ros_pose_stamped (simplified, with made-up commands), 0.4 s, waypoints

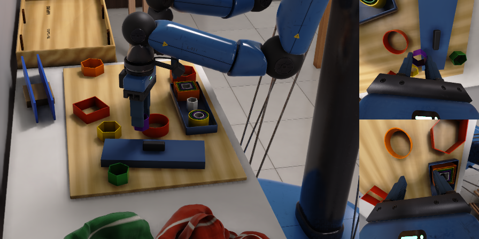R 381 -100 802, 0 0 -100, -100 0 0, 69. L 466 138 817, 1 1 -100, 44 90 1, 34. Base. Camera 611 1307 1550, -17 -83 -53, -98 19 2
right_pose: {position: {x: 0.3807, y: -0.0996, z: 0.8017}, orientation: {x: -0.705, y: 0.709, z: 0.002, w: 0.002}}
right_gripper: {position: 0.0695}
left_pose: {position: {x: 0.4657, y: 0.1379, z: 0.8172}, orientation: {x: 0.226, y: 0.974, z: 0.006, w: 0.002}}
left_gripper: {position: 0.0341}
base: {forward: 0.0000, left: 0.0000, turn_left: 0.000}

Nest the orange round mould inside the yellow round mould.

right_pose: {position: {x: 0.4059, y: -0.1624, z: 0.7991}, orientation: {x: -0.705, y: 0.709, z: -0.002, w: 0.001}}
left_pose: {position: {x: 0.3924, y: 0.0734, z: 0.8173}, orientation: {x: 0.239, y: 0.971, z: 0.003, w: 0.000}}
left_gripper: {position: 0.0314}
